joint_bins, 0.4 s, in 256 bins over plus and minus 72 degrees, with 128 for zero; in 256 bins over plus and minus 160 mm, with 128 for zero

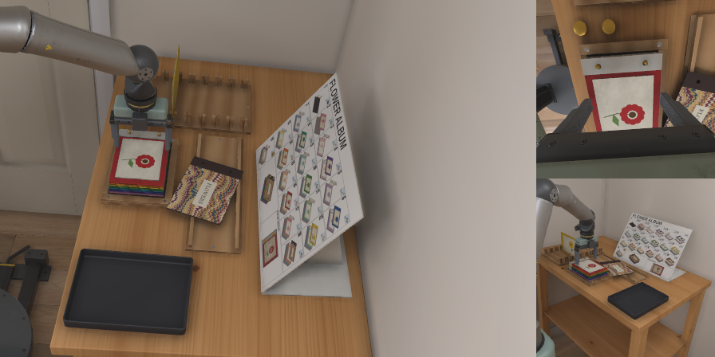R joints -22 20 3 100 -1 60 115, 491 211 69, 1 1 -100, 100 3 1, 105. Torso joints 330. Camera 633 -842 1093, 10 69 -72, 99 -1 13

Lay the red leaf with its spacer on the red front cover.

127 130 128 130 127 125 130 242 128
